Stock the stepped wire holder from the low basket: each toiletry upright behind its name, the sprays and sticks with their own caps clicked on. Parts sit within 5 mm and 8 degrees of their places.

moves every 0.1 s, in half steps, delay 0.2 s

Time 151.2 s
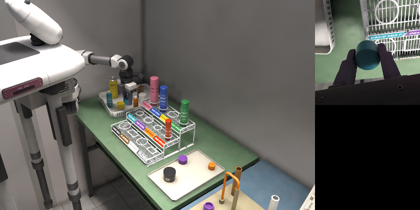C530 R459706605501600499567499426034e368656627

R434490598
R434492598502500501500
R431492596
R430494593
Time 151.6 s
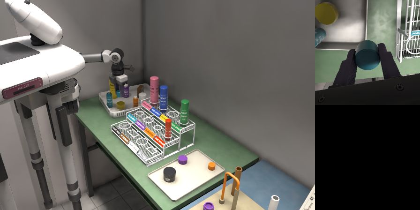C530 R446704625501600499567499426034e354660622

R435504587
R445516574
R462530550
R480536525
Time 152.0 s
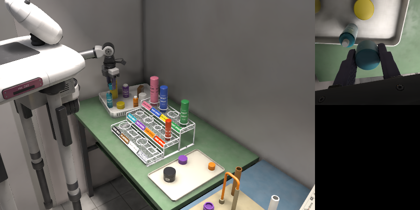C530 R432704643501600499567499426034e346663617

R492526509
hold
hold
hold
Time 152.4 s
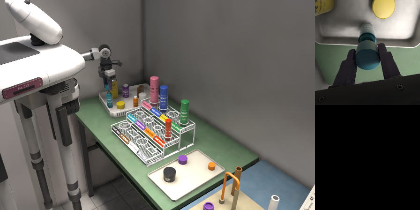C530 R428710648500600499567499426034e344666616

R501508498
R501518498
R500528500
R500530500
R500528500
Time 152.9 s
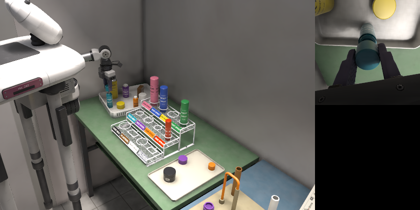C530 R428712648500600499567499426034e344667616

R500524500
R500522500
R500522500502498501500
R500522500
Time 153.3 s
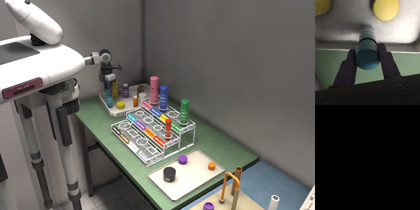C530 R428717648500600499567499426034e343670616

R500530500
R499530502
hold
hold
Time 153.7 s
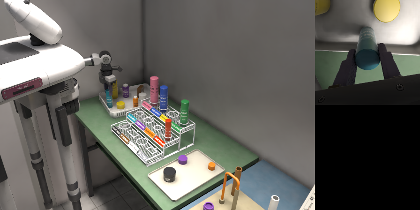C530 R428718648500600501568500426034e343670616

hold
R500510500
R500488500
R505452496
R513416487
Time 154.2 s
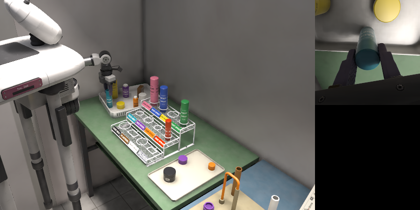C530 R428718648500600500568500426034e343670616

R535414463
R559436443
R576456427
R580462420
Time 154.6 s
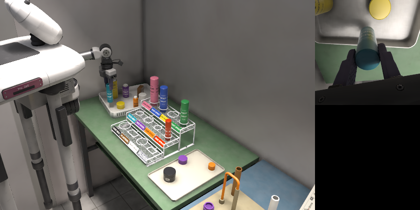C530 R433704644500600500568500427034e348661618

R582466417
R582466417
R584468418
R584468418e584456519
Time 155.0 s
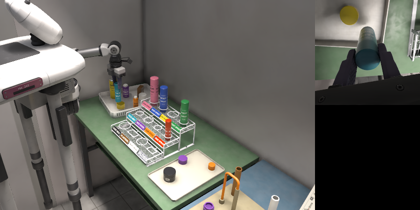C530 R449696628500600501568501427034e361654624

R584472418e589456515
R582478417e594462511
R576494423e591476509
R567512433498500499500e580486507
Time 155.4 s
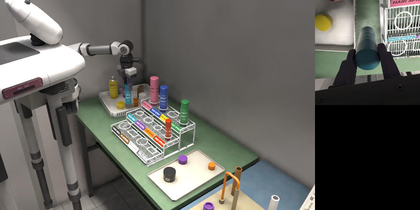C530 R465690611500600501568501427034e380645627

R545528457
R525534478
R507526493
R502512497
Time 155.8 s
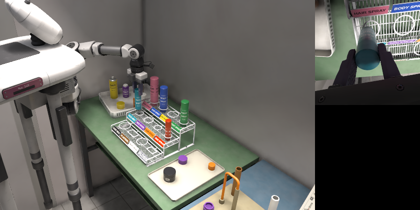C530 R477693600500600500568500427034e392644629

R500502500
hold
hold
hold
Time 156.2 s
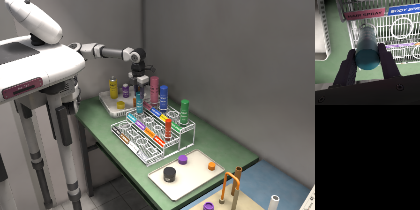C530 R478696599500600500568500427034e392645629

R500504500
R500510500
R500526500
R500536500
R500536500
R500526500
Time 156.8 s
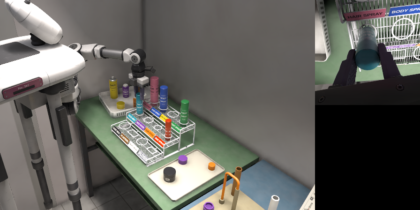C530 R478699599500600500568500427034e392647630

R498514499
hold
R500502500
hold
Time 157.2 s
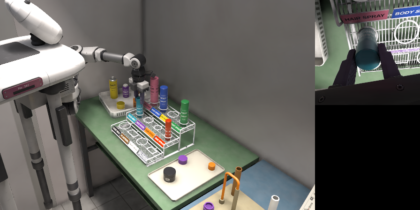C530 R478703599500600500568500427034e392649630

hold
R500502500499500502513
hold
hold
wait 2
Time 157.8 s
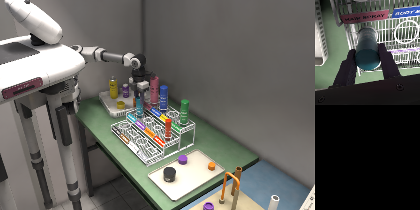C530 R478703599500600500568500427043e392649630

R500500500
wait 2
R500484500
R499464502
R489438514
R477426533500498500522
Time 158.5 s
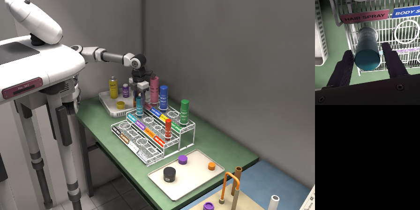C530 R478702599500600500568500427047e392647630

R460438557500494500500
R447464578500490500500
R440498590500488500500
R439522591500488500500e424524490
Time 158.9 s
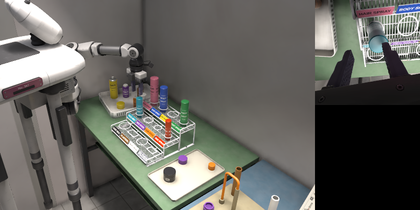C530 R472689607500600500570500428047e383645628

R444550583500488500500
R449566574502490501500
R454580566502490501500
R455584564502490501500
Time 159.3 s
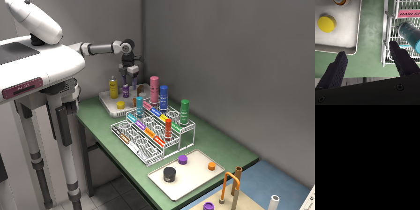C530 R460695624500600499575499434069e369651627

R458586564500492500500
R459586562500492500500
R460584560501492498500
R462578554
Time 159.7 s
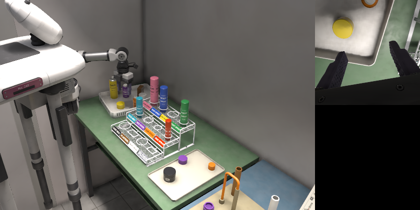C530 R452712637500600499579500439069e361661625

R473564540
R485548521500498500500
R496526507
hold
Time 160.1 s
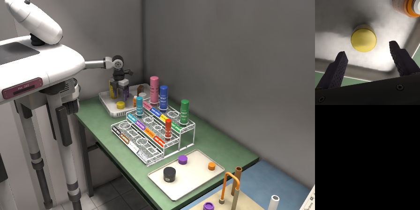C530 R445727647500600500581500441069e356669624

hold
hold
hold
R502514501
R502528501502500501500
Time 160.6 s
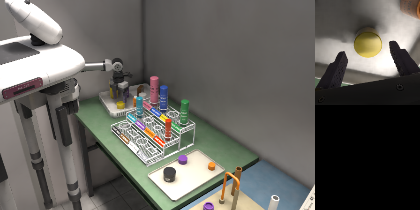C530 R445729647500600500581500442069e356669624

R502542501
R500546500
R500542500
R500530500
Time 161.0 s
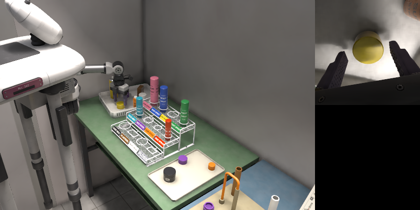C530 R445736647500600500581500442069e357672624

hold
hold
R500500500
R500500500500500500467
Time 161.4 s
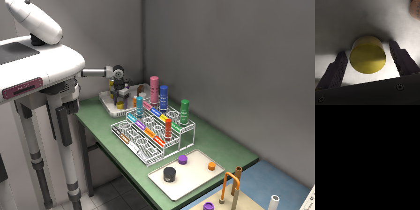C530 R445740647500600500581500442069e357674624

hold
hold
hold
hold
hold
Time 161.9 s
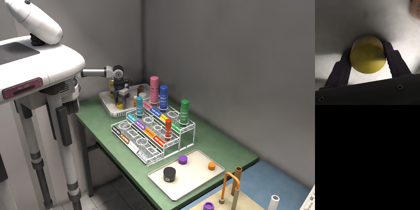C530 R445740647500600500581500442049e357674624

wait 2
R500484500
R500462500
R500432500
R499410497
R501394498
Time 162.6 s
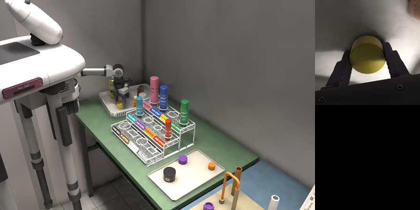C530 R445735647500600500581500442049e357671624

R498388503
R490392520
R480400540500496500500
R471416562500494500500
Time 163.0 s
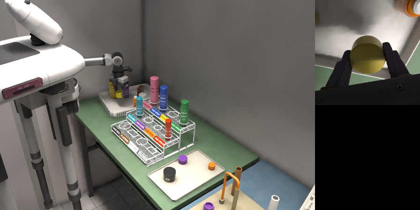C530 R445714648500600501581500442049e357660623

R465432579500492500500
R459446590500490500500
R458456591500490500500
R461480586502492501500
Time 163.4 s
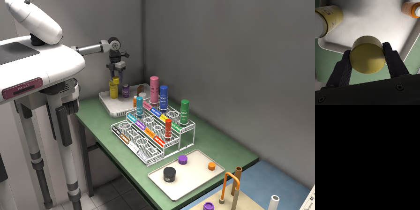C530 R439698661500600500584500445049e357654622

R468508574502494501500
R477532552
R488536528
R495526508
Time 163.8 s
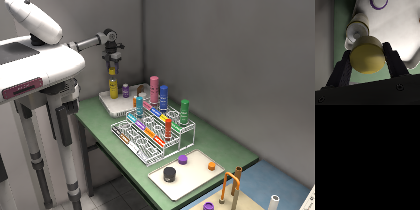C530 R431696677500600500587500450049e360654623

R499510502500498500500
R500502500500498500500
hold
hold
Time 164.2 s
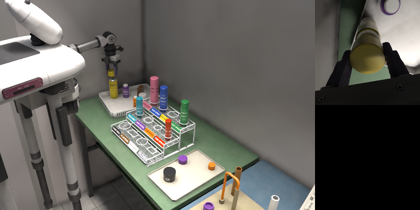C530 R430700679500600500587500451049e359656624

R500508500
R503516499
R502528501
R502530501
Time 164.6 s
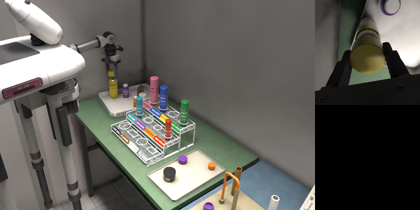C530 R430701679500600500587500451049e359656624

R499528502
R500524500
R500522500
R500522500
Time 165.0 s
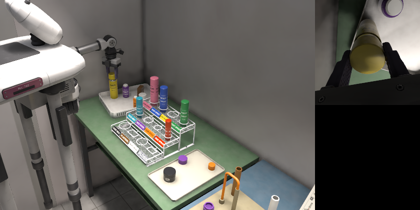C530 R431706679500600500587500451049e359659624

R500522500
R500524500
R499526502
hold
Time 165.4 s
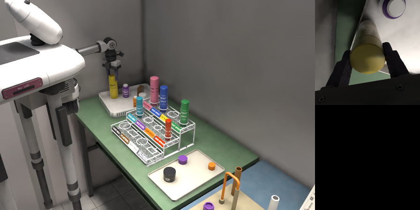C530 R431709679500600501587500451049e358660624

hold
hold
R500506500
R500484500
R498446499
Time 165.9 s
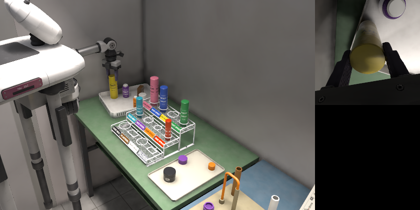C530 R431709679500600500587500451049e359660624

R499408494
R495400474
R494414449500502500500
R496434422500504500500
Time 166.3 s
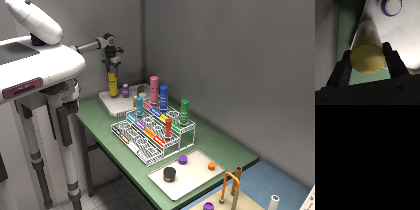C530 R431697678500600500587500451049e359653623

R502446402500506500500
R513454392500506500500
R523456392499506502500
R533458393497506501500
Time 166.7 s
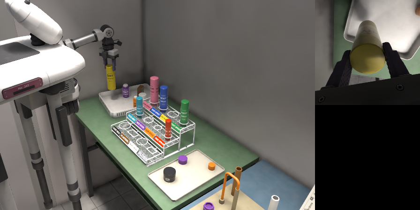C530 R430684662500600501586500448049e353647618

R541458396497506501500
R548456400498506499500
R553456403500508500500
R558456407500508500500
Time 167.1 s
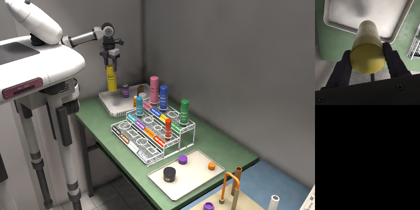C530 R437676642500600500584500445049e354641616

R561456409499508502500e550454503
R566456412498508499500e557452503
R570456414498508499500e564454502
R573458416498508499500e572460505
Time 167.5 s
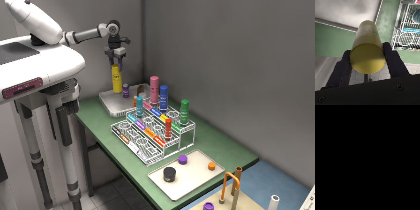C530 R448667623499600501581501441049e363632616

R574462419500508500500e588480517
R580474420500508500500e594488519
R583486422500508500500e605498520
R589496425498508499500e611500515
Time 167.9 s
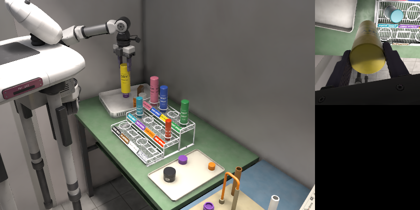C530 R463659607500600500577501436049e380627619

R592500428499508497500e612502508
R594502431499508497500e620512504
R597506435501508498500e619510494
R600518445500508500500
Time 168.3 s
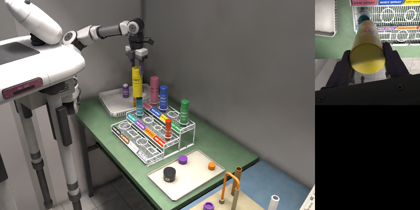C530 R481658592500600500574500432049e403627621

R601528452500506500500
R603534463498506499500
R606536474499506497500
R602538491
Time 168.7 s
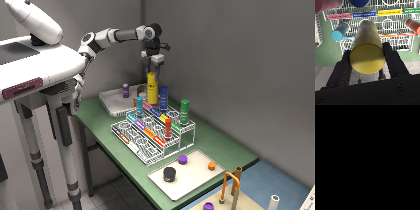C530 R501662580499600500570501429049e425629617

R592540503501504498500
R562542510
R532540508
R510526506
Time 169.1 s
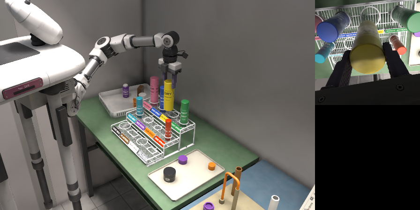C530 R520670578499600500568501427049e439633612

hold
hold
hold
R499498502
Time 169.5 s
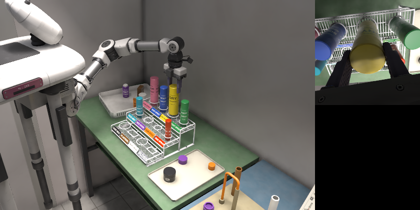C530 R523675579500600501568501426049e440635613

hold
R499498502
R499498502
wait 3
R500506500
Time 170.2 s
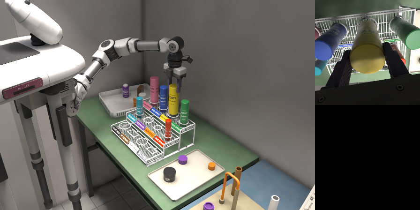C530 R522675579500600501568501426049e440635613

R502514501498500499500
R501528503
R501538503
R500536500
R501526498
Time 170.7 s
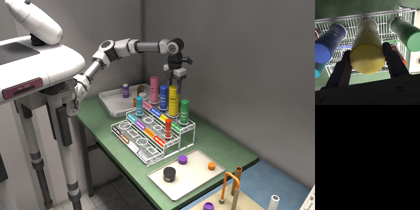C530 R523679579500600500568500426049e440638614

R499512497
hold
hold
hold
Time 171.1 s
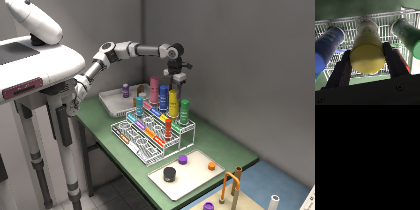C530 R523683579501600500568500426049e440639615

R500500500500500500500
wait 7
R500500500500500500513
hold
hold
hold
hold
